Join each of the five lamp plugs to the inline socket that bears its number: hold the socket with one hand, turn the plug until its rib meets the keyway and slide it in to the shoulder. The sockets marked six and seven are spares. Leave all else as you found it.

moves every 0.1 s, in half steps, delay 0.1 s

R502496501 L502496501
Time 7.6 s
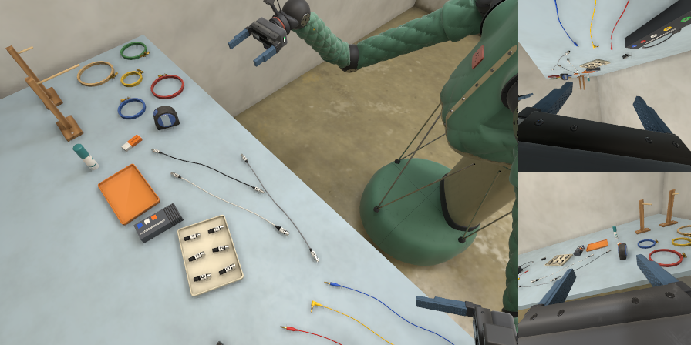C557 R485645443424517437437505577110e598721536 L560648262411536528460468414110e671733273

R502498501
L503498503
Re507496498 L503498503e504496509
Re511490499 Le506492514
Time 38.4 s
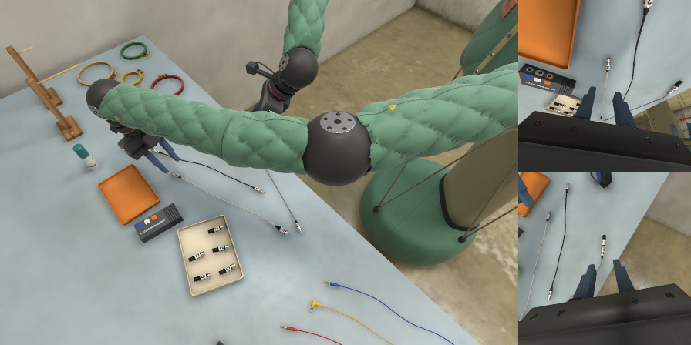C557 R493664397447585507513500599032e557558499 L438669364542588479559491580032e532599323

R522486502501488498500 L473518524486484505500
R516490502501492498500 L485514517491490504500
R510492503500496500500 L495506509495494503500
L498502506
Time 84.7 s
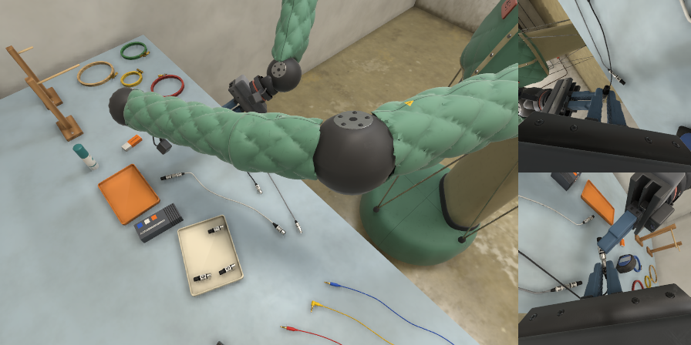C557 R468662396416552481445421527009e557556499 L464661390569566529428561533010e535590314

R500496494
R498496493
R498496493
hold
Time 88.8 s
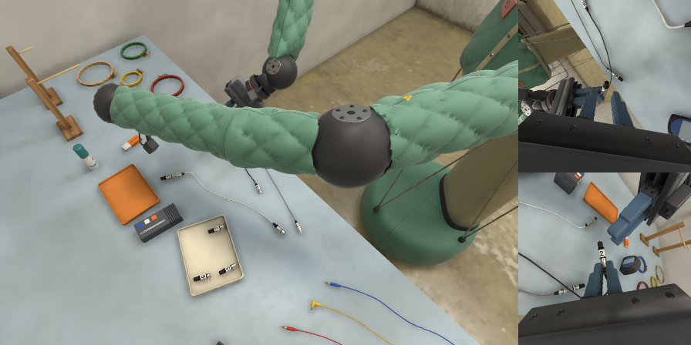C557 R467662395420556479440425529009e557556499 L458655385568567528428557539025e534589316

R488504499489516495500 L500492409519526520500
R478510498484524491500 L509508393517524519500
R470512496482528491500 L513514394516520517500
R463514498480530488500e483552470 L517520393513520514500e524518459
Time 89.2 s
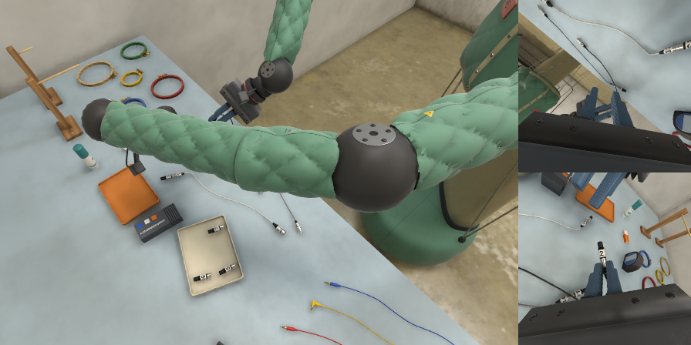C557 R463663394420558485442431543009e556559497 L458655366563573526430540559025e539588306

R463510498478530488500e486548469 L521520396513518514500e520516458
R463508498478532488500 L522520398511518513500e524520459
R465508499478532490500 L523522394511516511500e525522461
R464510496478530490500 L524524399511516511500
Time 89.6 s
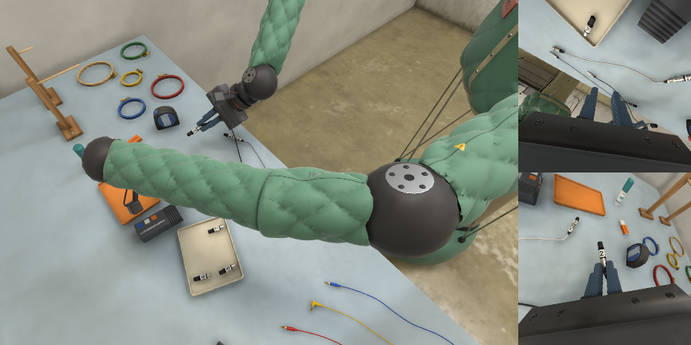C557 R455666394423563493448444564009e554566493 L461660344560576525435528570025e546589291

R461510498478530488500 L522524396511516511500
R461508498480532488500 L522526396511516513500
R464510496480532488500 L523528394511516513500e521524470
R468512495478532490500 L522526396513516514500e520520474
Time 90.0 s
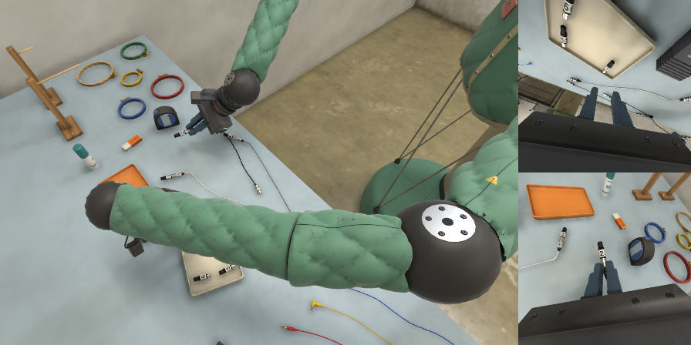C557 R446669393428569500461459582009e552575489 L465667322556579525441516579025e555592280

R469510498478530490500 L521524402511516511500e515518483
R471516500478530488500 L518522414509516511500
R469516498478532488500 L513516429508514510500
R476520497478532488500 L510510449506510508500
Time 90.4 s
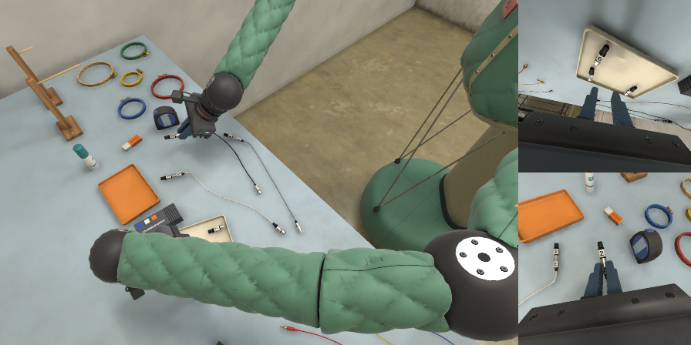C557 R440673392435575504477475594009e551584484 L468672303552581526450505586025e562593271

R480520499480530490500 L508506465505506505500
R483520502480530490500 L505500481
R489524501480530490500 L505498491501502502500
R493522502482528491500
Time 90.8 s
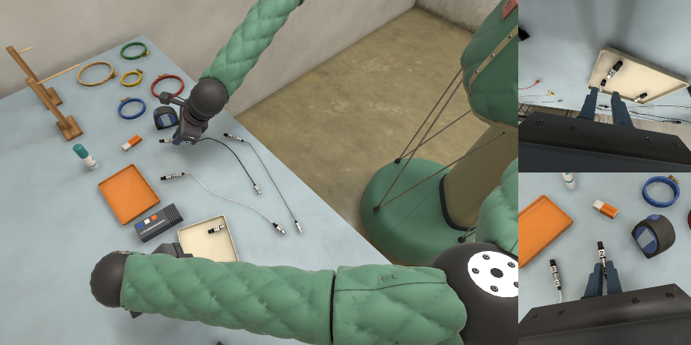C557 R435678391442581506497490600009e550593478 L469674296550582527453500588025e565595268

R498520499486522492500
R500514500491514495500
R504514501494508498500 L504494501
R504510501
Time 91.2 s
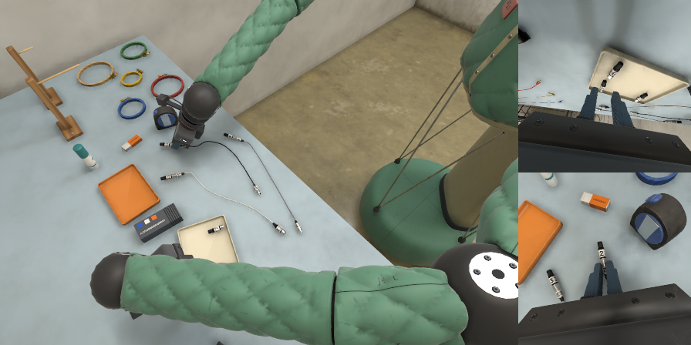C557 R434683391447585507511499599009e551599474 L469674296550582527454500589025e565595268

R503504503498500499516
hold
R501496502
hold
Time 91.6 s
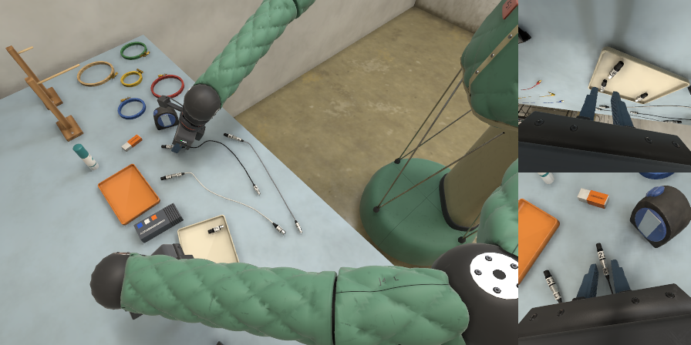C557 R434684391447585506512500599025e551601474 L469674296550582527454500589025e565595268

hold
R503496503
hold
hold
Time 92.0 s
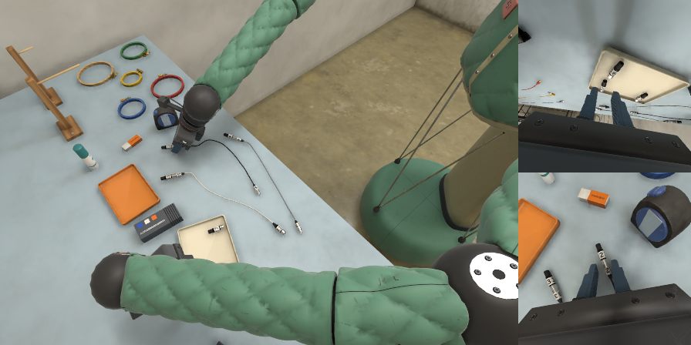C557 R434684391447585506512500599025e551601474 L469674295550582527454500589025e565595268

hold
R504478501500496500507 L502496501500500500507
R504460501500490500500
R506454502500480500500
R511464499500468500500
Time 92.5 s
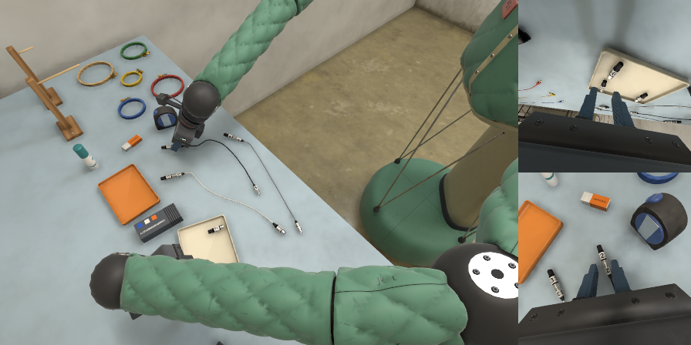C557 R434681391447585504509500600032e550599476 L469674295550582527454500589032e565595268

R513472497500462500500
R516476494500460500500
R521478491500458500500e500510516
R524480488500460500500
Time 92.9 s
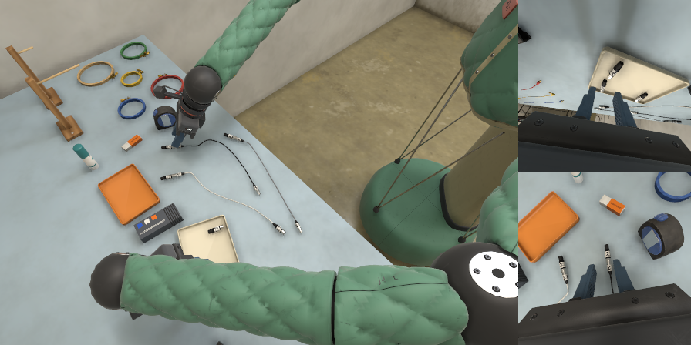C557 R436675390448585492484500599032e550596485 L469674295550582527454500589032e565595268

R527482487500460500500
R531486486500460500500
R535488487500460500500
R538488483498460499500
